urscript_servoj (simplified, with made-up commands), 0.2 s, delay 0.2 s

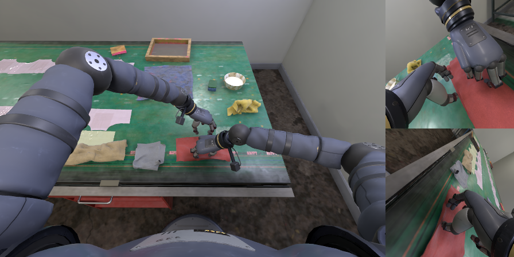R joints 52 41 -86 105 66 -39 -32, 425 -48 866, 17 2 -99, 0 100 2, 40, tips 15 19 124, 24 74 125, 6 75 125, -10 40 66, -21 39 60. L joints 93 1 -144 66 4 32 89, 523 -47 897, -9 -2 -100, 4 100 -2, 40, tips 15 -19 124, 23 -74 126, 6 -75 126, -10 -40 66, -21 -39 59. Torso joints 800. Base. Head 0 55. Camera 122 0 1501, 57 0 -82, 0 -100 0
right: servoj([0.9000, 0.7155, -1.5085, 1.8410, 1.1514, -0.6847, -0.5523])
right: rq_move(148)
right: set_thumb([0.015, 0.019, 0.124])
right: set_index([0.024, 0.074, 0.125])
right: set_middle([0.006, 0.075, 0.125])
right: set_ring([-0.010, 0.040, 0.066])
right: set_little([-0.021, 0.039, 0.060])
left: servoj([1.6260, 0.0194, -2.5094, 1.1581, 0.0615, 0.5596, 1.5562])
left: rq_move(149)
left: set_thumb([0.015, -0.019, 0.124])
left: set_index([0.023, -0.074, 0.126])
left: set_middle([0.006, -0.075, 0.126])
left: set_ring([-0.010, -0.040, 0.066])
left: set_little([-0.021, -0.039, 0.059])
set_torso([0.800])
set_base([0.000, 0.000, 0.0000])
set_head([0.0006, 0.9602])

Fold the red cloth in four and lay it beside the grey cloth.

right: servoj([0.8843, 0.7261, -1.5116, 1.8655, 1.1187, -0.6841, -0.5273])
right: rq_move(147)
left: set_thumb([0.015, -0.020, 0.124])
set_base([0.000, 0.000, 0.0002])
